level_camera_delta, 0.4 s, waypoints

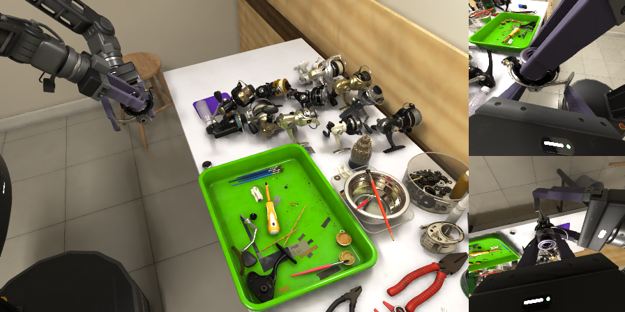R -289 485 682, 53 78 32, -41 -8 91, 42. L -313 558 685, 33 64 -70, -94 14 -32, 87. Camera 660, -6 72 69, 100 8 0

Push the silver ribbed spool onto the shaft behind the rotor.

R500502500500500500491 L500496499500501498491
